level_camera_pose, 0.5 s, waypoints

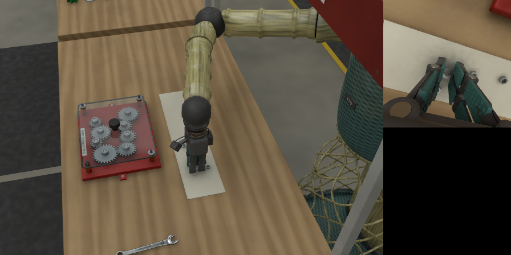R 17 1069 904, 0 100 0, -24 1 97, 17. Base. Camera 1090, 0 71 71, 100 0 0
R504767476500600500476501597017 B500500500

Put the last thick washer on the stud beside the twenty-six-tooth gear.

R504765476500600499476501597012
